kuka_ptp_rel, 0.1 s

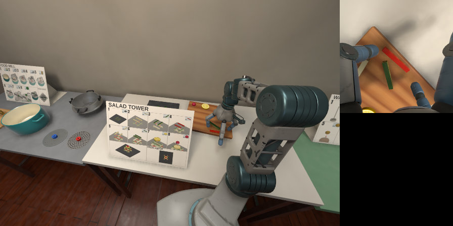R joints 53 -43 4 120 0 56 -80, 468 -185 73, 0 0 -100, 33 94 0, 95, tips 0 -57 157, 124 0 139, 0 57 158, -124 0 139. Torso joints 595. Base. Camera 21 153 670, 70 -8 -71, -12 -99 0

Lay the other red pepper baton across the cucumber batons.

PTP_REL {A1 0.17, A2 0.03, A3 -0.02, A4 0.12, A5 -0.04, A6 -0.10, A7 -0.17}
GRIP(96.0)
